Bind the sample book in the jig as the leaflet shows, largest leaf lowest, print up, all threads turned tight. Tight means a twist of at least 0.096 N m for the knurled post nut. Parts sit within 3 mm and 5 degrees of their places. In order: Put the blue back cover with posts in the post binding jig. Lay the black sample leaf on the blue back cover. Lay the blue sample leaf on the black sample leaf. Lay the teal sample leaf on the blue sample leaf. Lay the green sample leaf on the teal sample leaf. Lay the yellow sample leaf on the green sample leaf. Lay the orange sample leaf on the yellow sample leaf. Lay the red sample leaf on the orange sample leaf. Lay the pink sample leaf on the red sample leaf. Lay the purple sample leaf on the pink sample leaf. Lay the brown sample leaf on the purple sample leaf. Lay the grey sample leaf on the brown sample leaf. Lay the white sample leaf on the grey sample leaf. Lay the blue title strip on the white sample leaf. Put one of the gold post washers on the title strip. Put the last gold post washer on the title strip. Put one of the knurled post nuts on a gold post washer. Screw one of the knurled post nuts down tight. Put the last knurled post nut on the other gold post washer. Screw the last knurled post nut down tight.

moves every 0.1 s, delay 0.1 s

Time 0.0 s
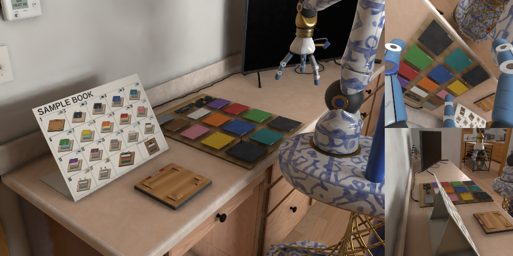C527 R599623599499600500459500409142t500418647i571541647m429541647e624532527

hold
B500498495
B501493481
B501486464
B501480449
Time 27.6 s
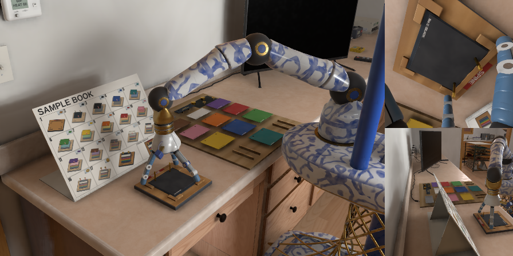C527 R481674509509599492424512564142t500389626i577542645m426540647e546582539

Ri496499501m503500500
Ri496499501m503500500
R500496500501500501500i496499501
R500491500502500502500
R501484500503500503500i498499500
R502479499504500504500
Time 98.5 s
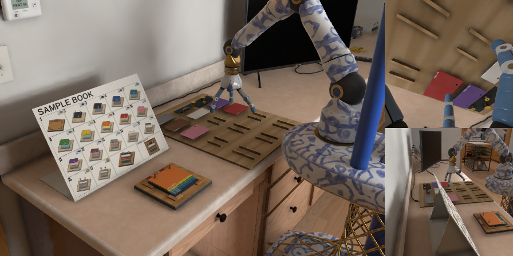C527 R540667628500600500423500564142t500388626i569540647m430540647e592554592

R520502541
R515501532
R511500523
R506500512
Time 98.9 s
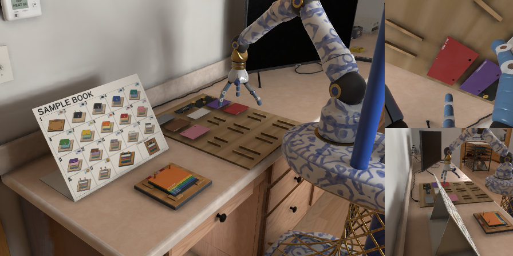C527 R549667646500600500423500564142t500388626i569540647m430540647e597558600

hold
hold
hold
R499510500
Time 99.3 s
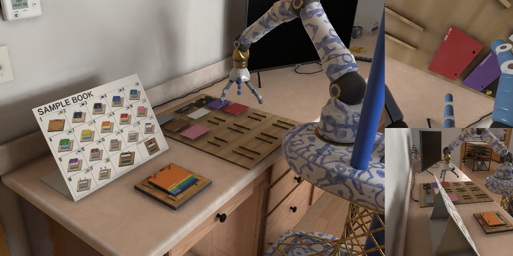C527 R550668649500600500423500564142t500388626i569540647m430540647e597559601

R499519500
R499521500
R500516500500500500500
R500512499
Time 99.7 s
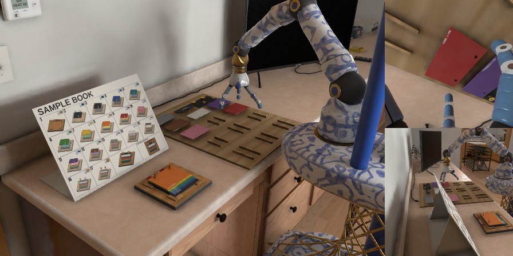C527 R550674649500600500423500564142t500388626i569540647m430540647e596562603

R500508500
R500505500
hold
hold
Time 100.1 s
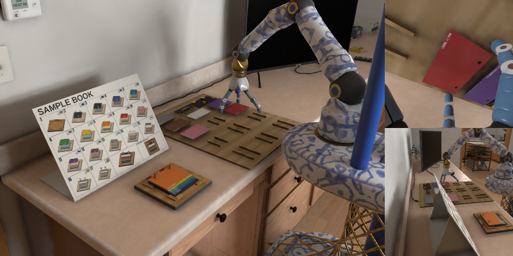C527 R550678649500600500423500564142t500388626i569540647m430540647e595564604

hold
Ri494496501m504498500
Ri487493504m511494503
Ri487493503m512493503
Ri489493502m512493502
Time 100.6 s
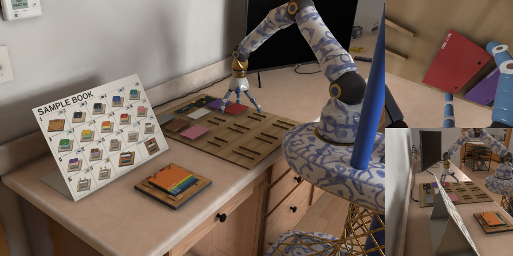C527 R550678649500600500423500564142t500388626i562536649m436536648e595564604

Ri488494502m514493503
Ri483494502m515494502
Ri481495502m514496502
hold
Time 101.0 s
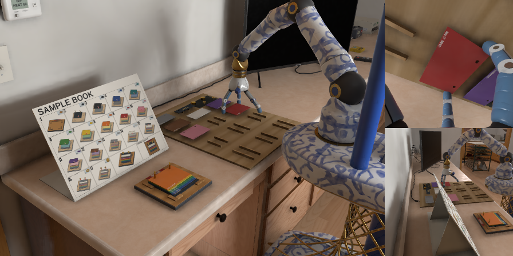C527 R550678649500600500423500564142t500388626i560531649m438531649e595564604

Ri483497502m515499502
hold
hold
R500494500
R500487500
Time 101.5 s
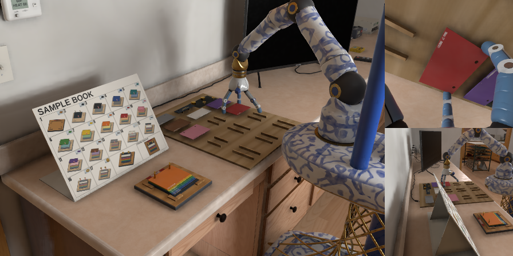C527 R550677649500600500423500564142t500388626i560531649m437532649e595564604

R501481500
R500477500
R500477500
R500480500
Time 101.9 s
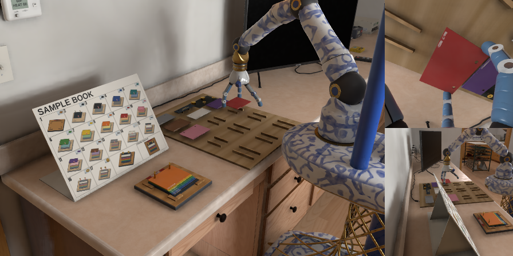C527 R550669649500600500423500564142t500388626i560531649m437532649e596560602

R500488500
hold
hold
hold
hold
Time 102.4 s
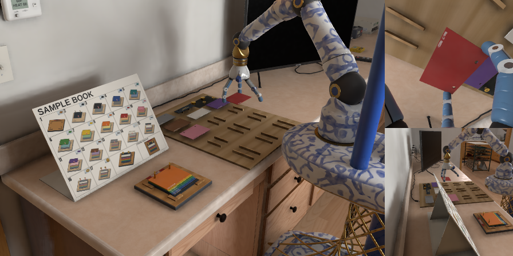C527 R550665649500600500423500564142t500388626i560531649m437532649e597558600

R495499488
R488499475
R482499463
R478499457
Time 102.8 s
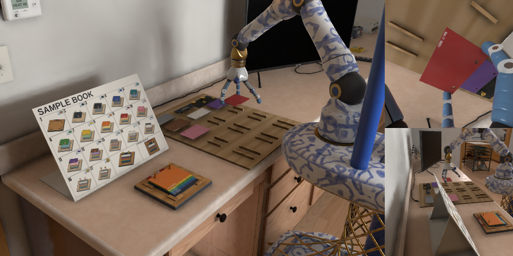C527 R546665641500600500423500564142t500388626i560531649m437532649e596556597

R477499452
R476499451e490492482
R476499451
R477499452
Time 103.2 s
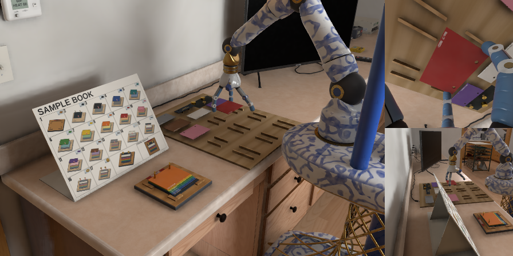C527 R536665621500600501423500564142t500388626i560531649m437532649e591552589

R477499452
R477499452
R476499451
R476499452
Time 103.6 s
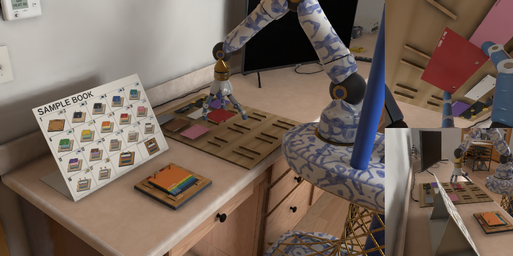C527 R524664597500600501423500564142t500388626i559531649m437532649e584550578

R476499452
R477499453
R477499452
R477499452
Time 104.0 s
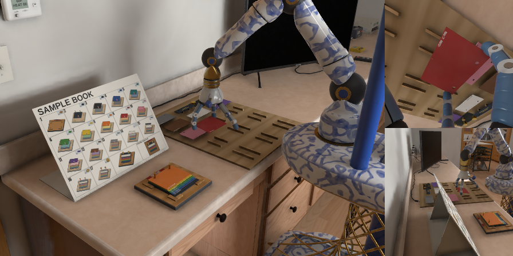C527 R515664579501600501423500564142t500388626i559531649m437532649e578550572

R476499451
R476499451
R476499452e482510484
R476499452
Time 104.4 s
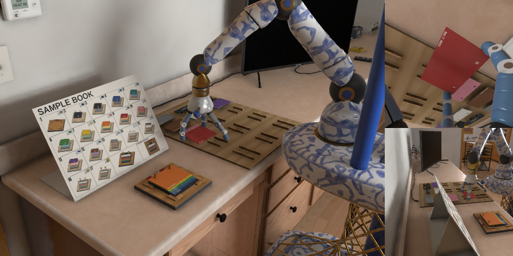C527 R505664558501600500423500564142t500388626i559531649m437532649e571553563

R477500453
R477500452
R476499452
R477499452
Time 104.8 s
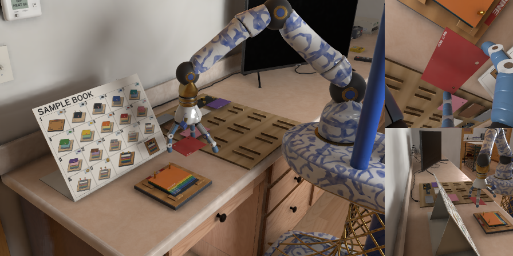C527 R494663537501600500423501564142t500388626i559531649m437532649e562558554

R477500452
R477502453
R480505460
R485507470
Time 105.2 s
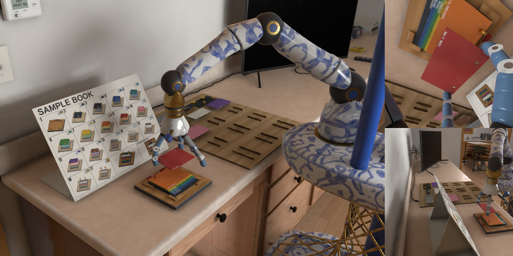C527 R484664516501600500423501564142t500388626i559531649m437532649e554567543

R491507482
R496507492
R499506497
R500505500
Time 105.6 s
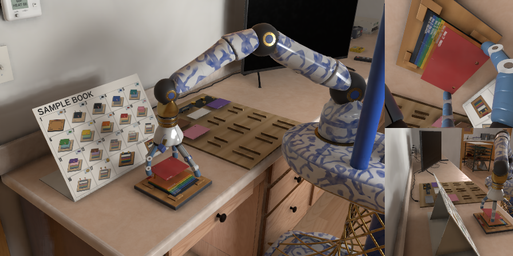C527 R480667509501600500423501564142t500388626i559531649m437532649e550574537

R500504500
R500503500
R500503500
R500503501
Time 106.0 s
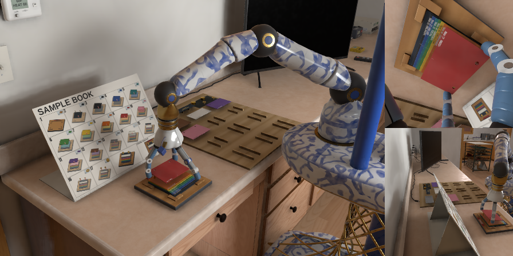C527 R480669509501600500423500564142t500388626i559531649m437532649e550575537

hold
hold
hold
R501498500
R501496500
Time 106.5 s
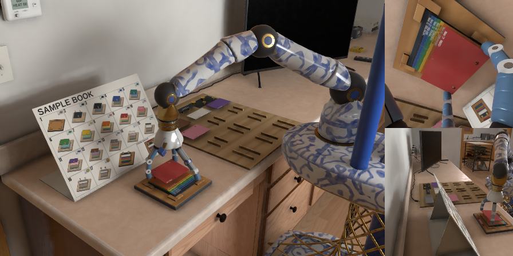C527 R480670509500600500423500564142t500388626i559531649m437532649e550575537

hold
R500500500
R500502500
R500502500
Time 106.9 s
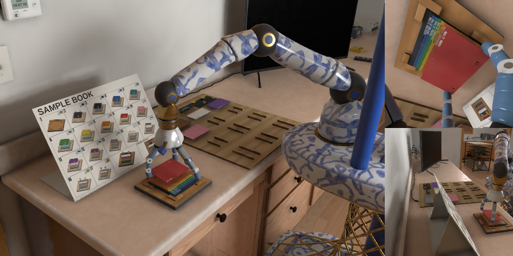C527 R481669509500600500423500564142t500388626i559531649m437532649e550575537

hold
R500501500
hold
hold
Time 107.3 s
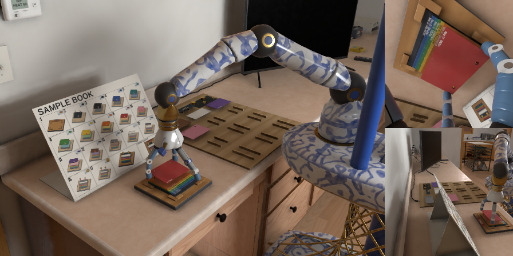C527 R481670509501600500423500564142t500388626i559531649m437532649e550575537

R501497500
R501496500500499499500
R500498500
R499501499500500500500
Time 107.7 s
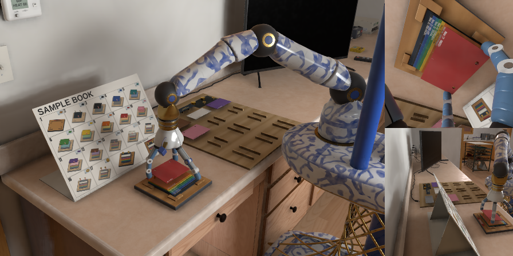C527 R481669509501600500423501564142t500388626i559531649m437532649e550575537

hold
R501500500
R501500501
R500500501
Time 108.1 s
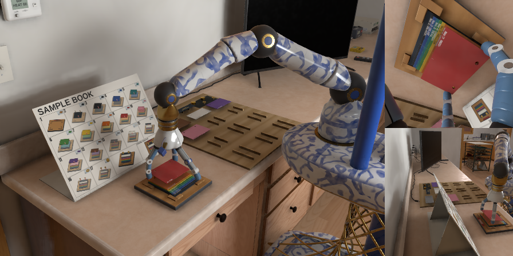C527 R481669509501600500423501564142t500388626i559531649m437532649e550575537

hold
R500501500
hold
hold
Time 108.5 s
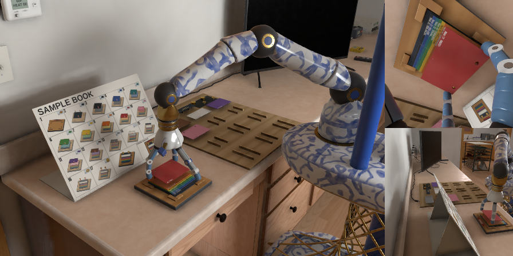C527 R481670509501600500423501564142t500388626i559531649m437532649e550575537

hold
R500498500
R500496500
hold
R500500499
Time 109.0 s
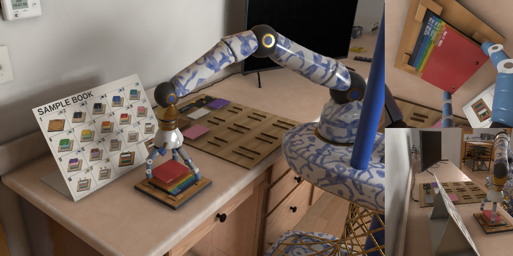C527 R481669509501600500423501564142t500388626i559531649m437532649e550575537

R500502500
hold
R500500502
R499500501
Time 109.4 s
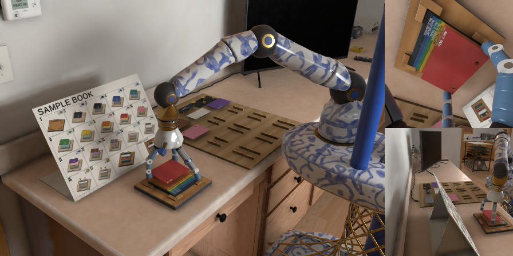C527 R481669509501600500423501564142t500388626i559531649m437532649e550575537

R500501500
hold
hold
hold
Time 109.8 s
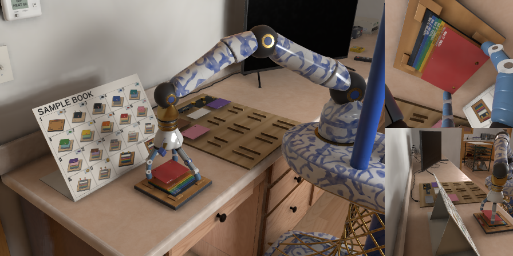C527 R481670509501600500423501564142t500388626i559531649m437532649e550576537

R500498500500501500500
R500497499
R501498499
hold
R500501501
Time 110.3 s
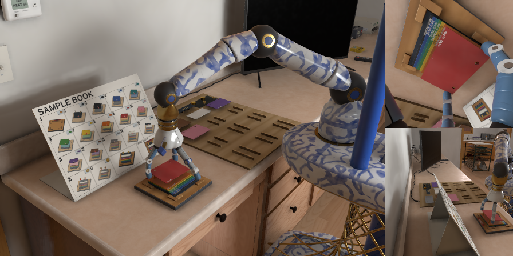C527 R481669509501600500423501564142t500388626i559531649m437532649e550575537

hold
R499501501
R499500500
R500500499
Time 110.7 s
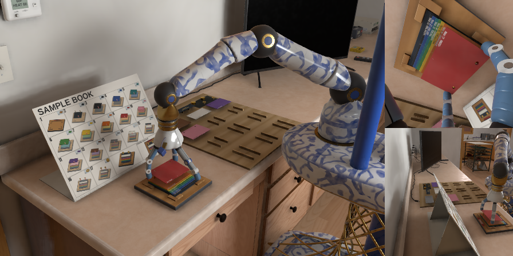C527 R480669509501600500423501564142t500388626i559531649m437532649e550576537

hold
R501500500
hold
R500500501
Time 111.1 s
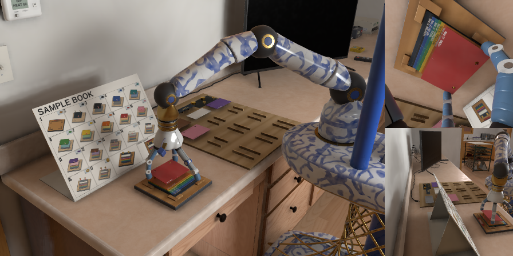C527 R481670509501600500423501564142t500388626i559531649m437532649e550576537

hold
hold
hold
R499499500500500497500
R499498500499501494500
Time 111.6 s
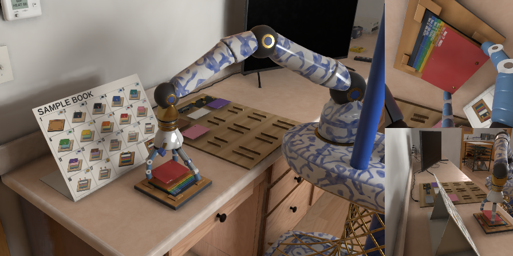C527 R481670509501600500423501564142t500388626i559531649m437532649e550576537

R499498500498501493500
R499498501498501494500
R500500500499500496500
hold
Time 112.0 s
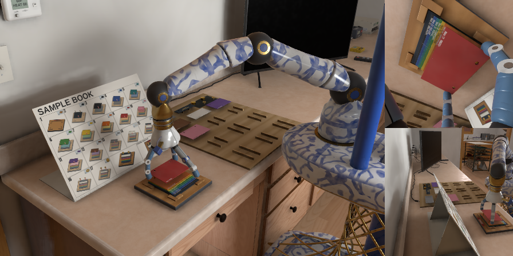C527 R480669509511599497425510565142t500388626i559531649m437532649e546582537

R500501500
R500502500
hold
hold
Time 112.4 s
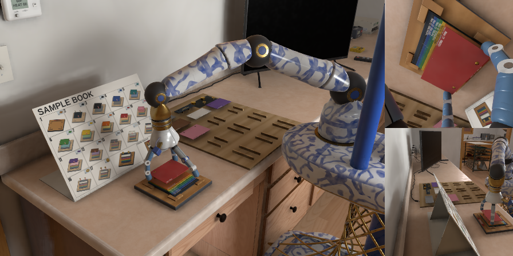C527 R480669509511599497425510565142t500388626i559531649m437532649e546583537

hold
R500501501
R500503501
R500504500
R501503500
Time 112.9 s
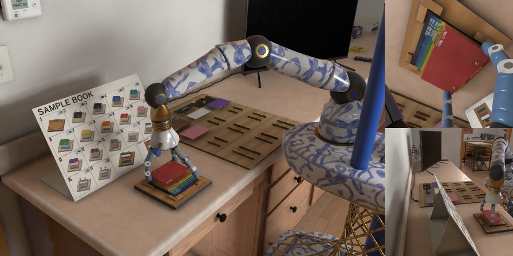C527 R480670509511599497425510565142t500388626i559531649m437532649e546583537

R501502500
R500501500
hold
hold
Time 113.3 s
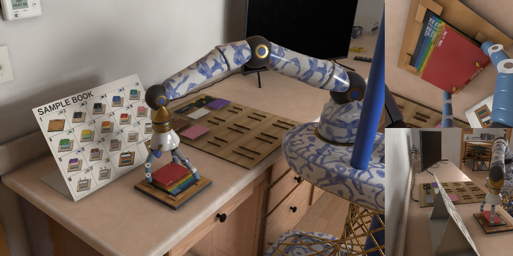C527 R480671509511599497425510565142t500388626i559531649m437532649e546584537

hold
Ri502501501m499501501
Ri499499502m501499502
Ri497498503m504498503
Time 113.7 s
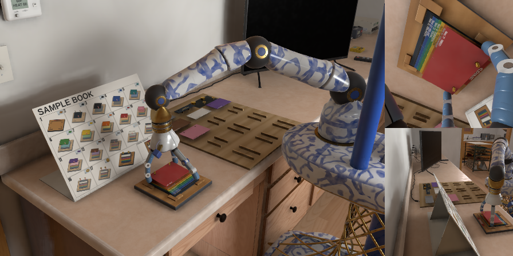C527 R480671509511599497425510565142t500388626i561531650m436533649e546584537

Ri497499503m504498503
Ri499501502m501500502
Ri504505499m497503500
hold
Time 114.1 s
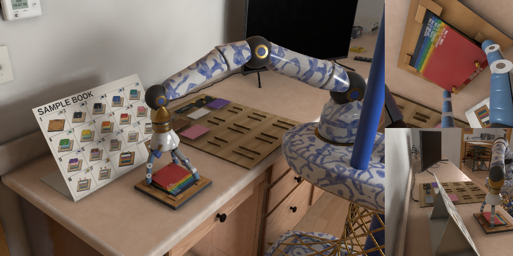C527 R480671509511599497425510565142t500388626i562532652m435533651e546584537

Ri508505496m493504496
Ri506504497m495504497
Ri504504497m497505497
Rm500503498
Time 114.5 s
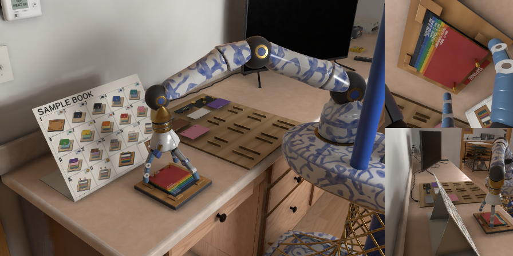C527 R480671509511599497425510565142t500388626i569538648m429538648e546584537

Rm501502499
R500499500i500501499
R500494500501500502500
R501488500501500505500
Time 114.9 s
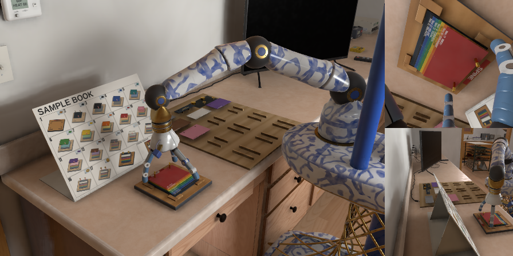C527 R480671509510599498424509565142t500388626i569539647m431540647e546582536

R505482498501499508500
R507479497502499508500
R505485498501499505500
hold
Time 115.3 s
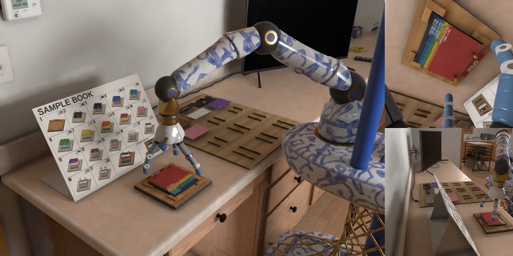C527 R482664508501600500423500564142t500388626i569540647m431540647e551573537

R500500501500500500500
hold
R501499501
R504500512e502496510
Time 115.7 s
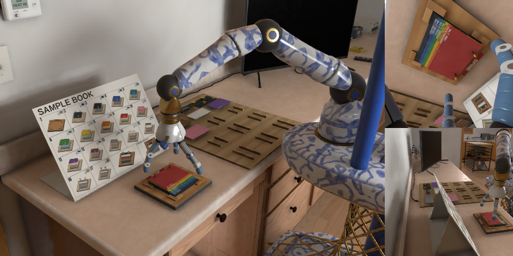C527 R482663508500600500423500564142t500388626i569540647m431540647e552571537

R508500524e505490518
R511499536
R514499544
R516500549
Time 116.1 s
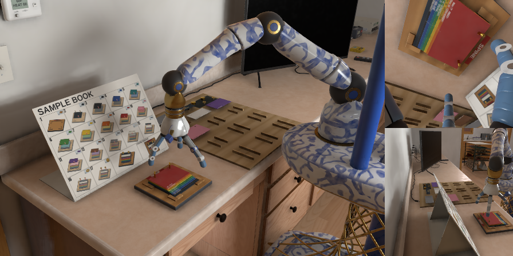C527 R487664523500600500423500564142t500388626i569540647m431540647e556565546

R516499550
R515499548
R515500548
R514500549
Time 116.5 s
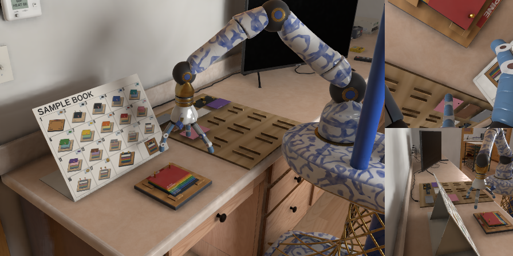C527 R493663541500600500423500564142t500388626i569540647m431540647e561560554

R514501549
R513502549
R512502549
R511504550
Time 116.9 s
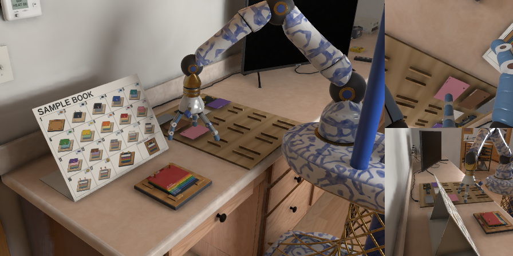C527 R499664566500600500423500564142t500388626i569540647m431540647e567557566

R509505549
R508505546
R507505541
R505504532e503507517
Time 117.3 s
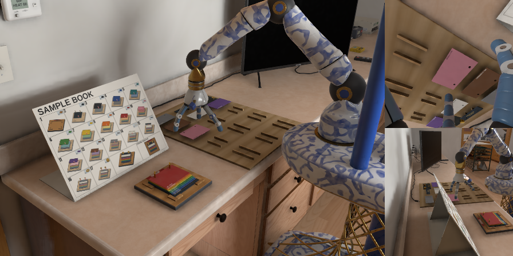C527 R503666584500600500423500564142t500388626i569540647m431540647e569558573

R503503523e502506513
R502502512
hold
hold
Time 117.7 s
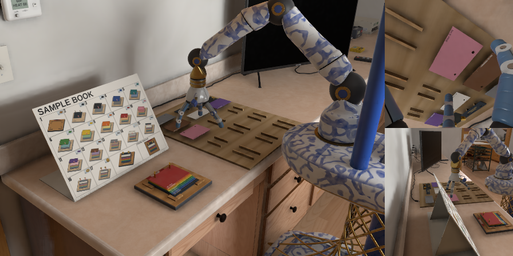C527 R504668592500600500423500564142t500388626i569540647m431540647e571560579

hold
R500510500
R500519499
R500520499
R501517500
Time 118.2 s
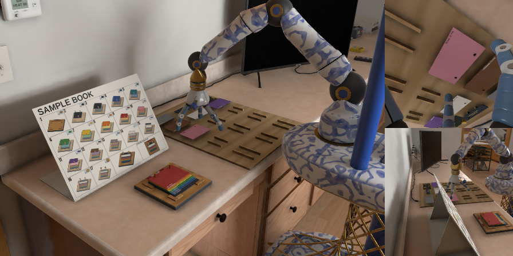C527 R504672592500600500423500564142t500388626i569540647m431540647e569562579

R500513500
R500509500
hold
hold
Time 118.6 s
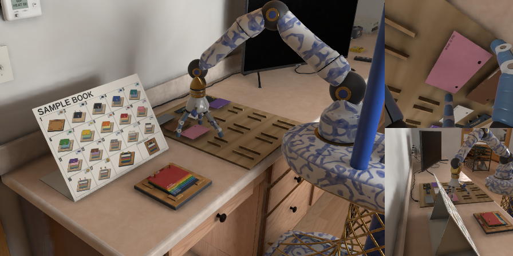C527 R504678592500600500423500564142t500388626i569540647m431540647e567565580

hold
Ri494497501m505497501
Ri487493503m512494503
Ri487493503m512494503
R500500500i489493502m511494502
